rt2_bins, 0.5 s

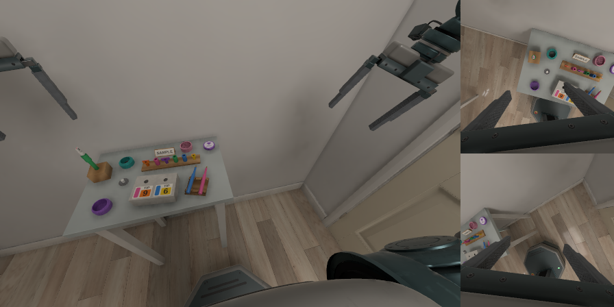R 435 -473 281, 19 27 -95, -56 -76 -33, 128. L 554 370 307, 0 0 -100, 42 -91 0, 128. Base. Camera 132 -20 529, 67 -16 -72, -24 -97 0

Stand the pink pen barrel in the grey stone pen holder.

0 129 142 95 166 134 107 0 128 128 128 128 128 128 0 128 128 128
